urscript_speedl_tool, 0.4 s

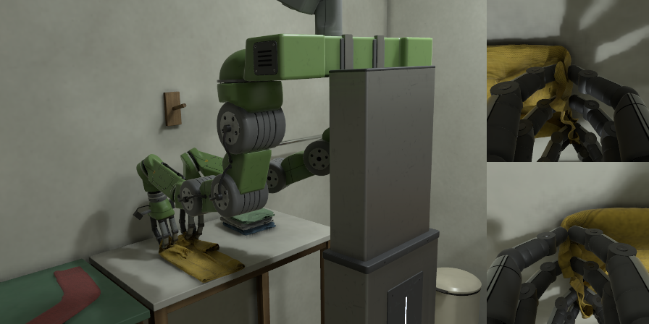R -202 538 1470, -8 99 -9, 54 -3 -84, 0, tips 18 -7 147, 18 8 149, -18 7 147, -18 -4 147. L -274 536 1407, 11 99 8, -59 0 81, 1, tips 19 5 146, 18 -13 147, -18 -8 148, -18 8 147. Base. Camera 579, -1 20 98, 100 4 0

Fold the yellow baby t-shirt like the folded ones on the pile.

speedl(in_tool([0.003, -0.016, 0.018, 0.01, 0.03, -0.27]), a=5) # right
rq_move(255) # right
set_thumb([0.000, 0.000, 0.000]) # right
set_index([0.000, 0.000, 0.000]) # right
set_middle([0.000, 0.000, 0.000]) # right
set_ring([0.000, -0.001, 0.002]) # right
speedl(in_tool([0.004, 0.008, 0.017, 0.00, 0.02, 0.00]), a=5) # left
rq_move(255) # left
set_thumb([0.000, 0.000, 0.000]) # left
set_index([0.000, 0.000, 0.000]) # left
set_middle([0.000, 0.000, 0.000]) # left
set_ring([0.000, 0.000, 0.000]) # left
set_base([0.000, 0.000, 0.000])
